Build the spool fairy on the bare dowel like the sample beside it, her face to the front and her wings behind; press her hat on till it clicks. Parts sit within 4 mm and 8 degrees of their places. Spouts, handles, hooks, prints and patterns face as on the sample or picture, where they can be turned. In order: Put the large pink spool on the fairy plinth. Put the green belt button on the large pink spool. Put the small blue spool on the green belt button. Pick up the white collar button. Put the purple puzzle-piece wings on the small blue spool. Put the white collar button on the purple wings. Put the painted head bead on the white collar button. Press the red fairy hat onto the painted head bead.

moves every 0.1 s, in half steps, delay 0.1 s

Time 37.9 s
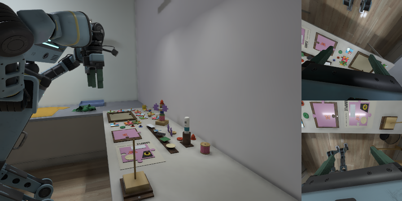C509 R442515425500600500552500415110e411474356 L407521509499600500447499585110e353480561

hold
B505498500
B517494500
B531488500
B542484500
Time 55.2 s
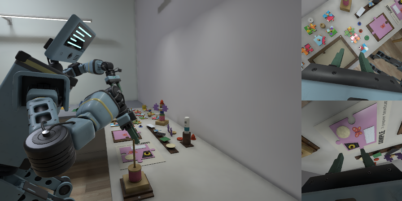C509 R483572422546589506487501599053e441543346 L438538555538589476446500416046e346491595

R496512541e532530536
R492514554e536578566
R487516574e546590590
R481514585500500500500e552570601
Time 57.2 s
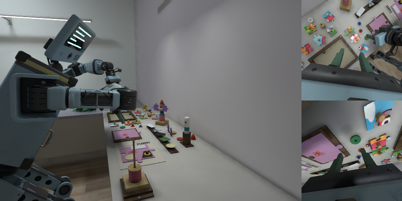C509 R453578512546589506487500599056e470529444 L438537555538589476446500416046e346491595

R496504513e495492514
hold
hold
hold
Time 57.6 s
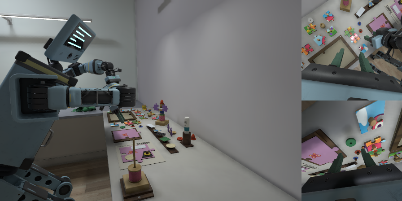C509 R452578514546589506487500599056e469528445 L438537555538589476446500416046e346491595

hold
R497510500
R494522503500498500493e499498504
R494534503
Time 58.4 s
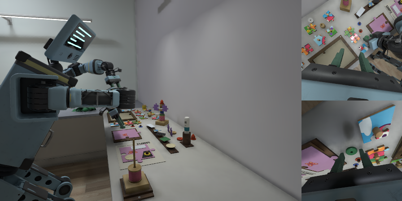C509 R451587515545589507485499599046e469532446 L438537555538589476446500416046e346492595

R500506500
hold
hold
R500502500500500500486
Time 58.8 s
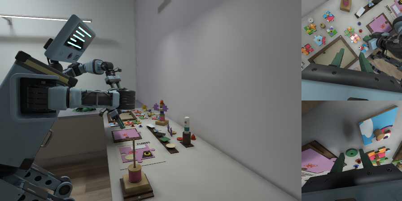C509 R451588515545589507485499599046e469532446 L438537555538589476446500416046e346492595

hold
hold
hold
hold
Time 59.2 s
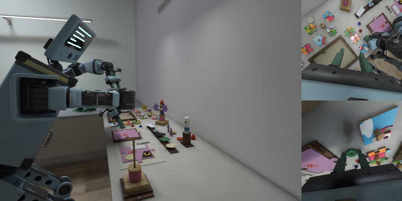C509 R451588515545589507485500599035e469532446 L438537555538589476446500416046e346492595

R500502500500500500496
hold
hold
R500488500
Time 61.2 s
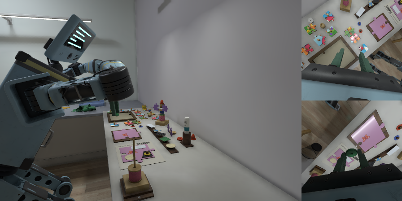C509 R454552453508600499522499598035e470510380 L438537555538589476446500416046e346492595

R503488394503518520500
R504488395504518518500
R509488397506520520500
R512488397506520520500
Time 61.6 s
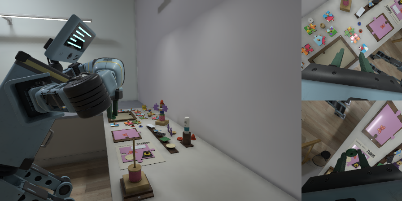C509 R455549430493600503536500593035e453516354 L438537555538589476446500416046e346492595

R514488397507520518500
R519490401507520515500
R523492408506518511500
R527494420497514497500
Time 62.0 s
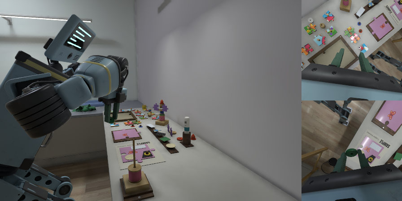C509 R459547408481598511550500587035e434521339 L438537555538589476446500416046e346492595

R529496433487512482500
R529496442480510472500e474510486
R529498445478510471500e480512489
R531500449480508472500e477506492
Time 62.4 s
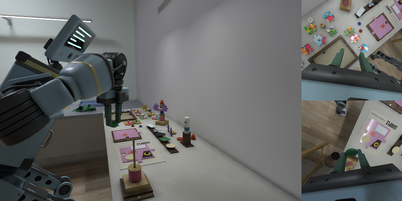C509 R466546394500600500557500582035e427523335 L438537555538589476446500416046e346492595

R533500452480508472500e476492493
R535498450478508473500e473486490
R535496447478508473500e470482490
R536496446477510472500e467474490
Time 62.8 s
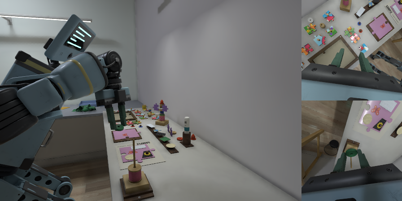C509 R474546383520597485562500579035e421521333 L438538555538589476446500416046e346492595

R536494446477510475500e470474490
R529494459481506479500e479478496
R522496471487504485500e483482497
R511498486493502493500e491492497
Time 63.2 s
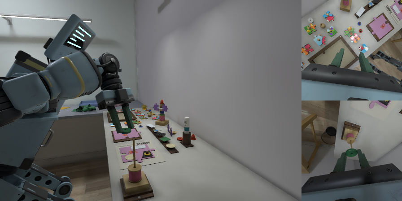C509 R481545374534589471566500575035e416515331 L438538555538589476446500416046e346492595

hold
hold
hold
hold
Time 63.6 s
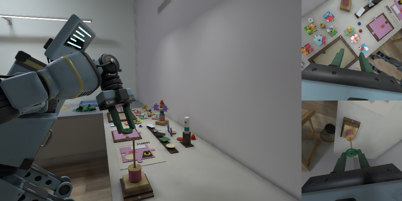C509 R481545374534589470566500575035e416515331 L438537555538589476446500416046e346491595

hold
hold
R507502490
R515504481
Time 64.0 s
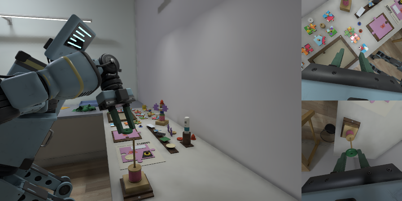C509 R482545373534589470566500575035e415515331 L438537555538589476446500416046e346491595

R522506477e490484499
R525508477499500499500
R517512483
R507516493
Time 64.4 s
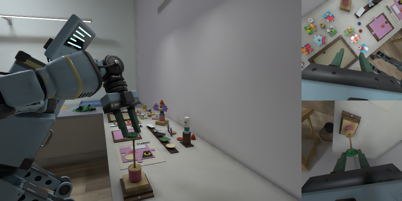C509 R486547369534589469566500575035e414513331 L438537555538589476446500416046e346491595

R501520499
R500526500
R500542500
R500556500
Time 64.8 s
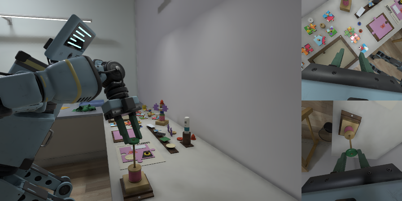C509 R487553368534589469566500575035e413512331 L438537555538589476446500416046e346491595

R499564499
R499564499
R500550500e503504500
R500536500e503506500
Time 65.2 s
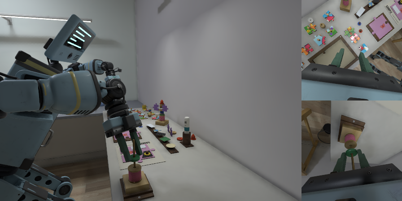C509 R487566368534589470566500575035e413512331 L438537555538589476446500416046e346491595

R500526500
R499516499
R499508499
hold
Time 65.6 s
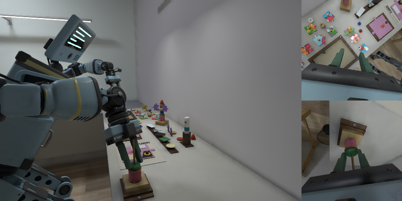C509 R487570369535589470566500575035e413512331 L438537555538589476446500416046e346492595

hold
hold
R501500499499500499513
hold
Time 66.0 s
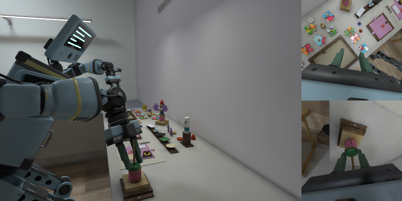C509 R487571368535589470566500575045e413512331 L438537555538589476446500416046e346492595

R500500500500500500500
hold
R500492500
R499482501501502501500
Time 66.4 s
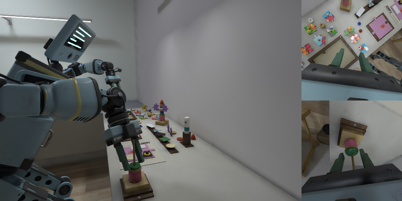C509 R487570368535589469566500575048e413512331 L438537555538589476446500416046e346492595

R497476503506508506500
R497478509511514511500
R497482517516520515500
R496482527519524515500
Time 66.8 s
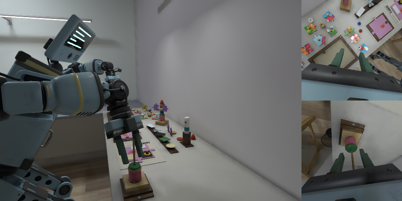C509 R486565370525593473574500568048e416513332 L438537555538589476446500416046e346492595

R495482537521526515500
R493482544520528514500
R495482557520528514500
R497484572521526512500
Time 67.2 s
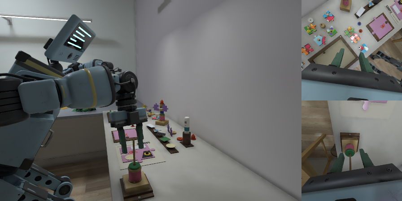C509 R484561380510598485586500551048e424515334 L438537555538589476446500416046e346492595

R498488585523526511500
R500492592524526510500
R501494591526526508500
R501496582526526508500
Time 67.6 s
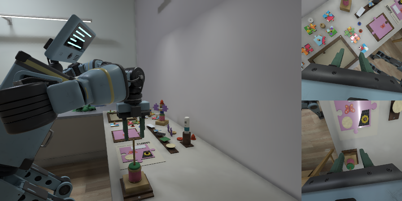C509 R484559399500600502594499533048e435518339 L438537555538589476446500416046e346492595

R501500568527526507500
R501504554526526505500
R500506540523522503508
R500510525516516501500
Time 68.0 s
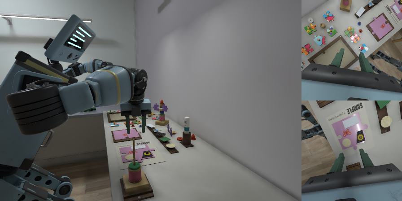C509 R483559412498598520599499514049e437519340 L438537555538589476446500416046e346492595

R500510514510510501500
hold
hold
hold
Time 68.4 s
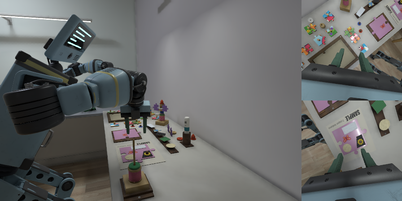C509 R483561414498597525600500510056e436519340 L438537555538589476446500416046e346492595

hold
hold
B502502500
B509506500
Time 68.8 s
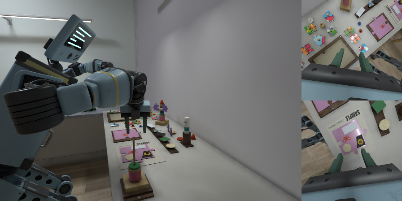C509 R483561414498597525599500510056e437519340 L438537555538589476446500416046e346492595

B518513500
B528520500
B536525500
B541529500
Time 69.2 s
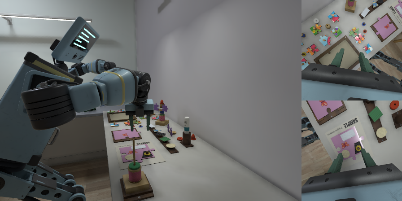C509 R489560426498597525599499510056e442519353 L444537568538589476446500416046e351491608

B545532500
B547533500
B547533500
B544531500
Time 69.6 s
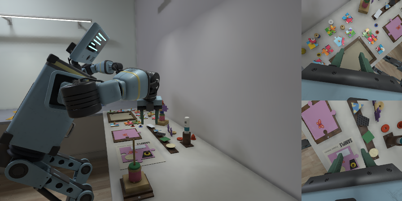C509 R499561450498597525599500510056e452519376 L454538591538589476446500416046e361492631

B540528500
B534523500
B526518500
B517512500
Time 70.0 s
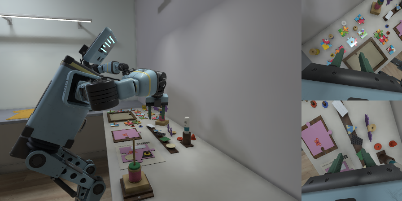C509 R507561467498597525599500510056e460519393 L462538609538589476446500416046e369492648

B507505500
hold
hold
hold
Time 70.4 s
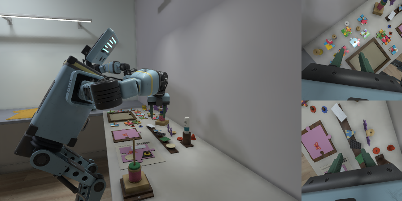C509 R507560469498597525599499510056e460519395 L462537610538589476446500416046e370492650

hold
hold
hold
hold
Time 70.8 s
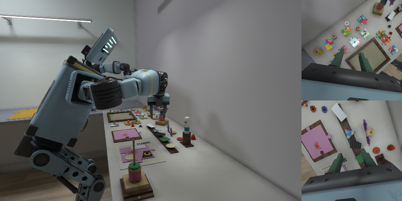C509 R507561469498597525599500510056e460519395 L462537610538589476446500416046e370492650

L506508503
L516520507500498500500
L533536512500494500500
L547550518500492500500
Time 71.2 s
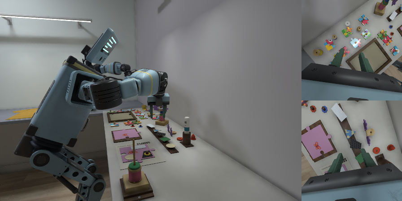C509 R507560469498597525599499510056e461519395 L466542612538589477448500415046e373493650

L555562521500492500500
L560570525500492500500
L561572526500492500500e549530490
L561572523500494500500e555528484
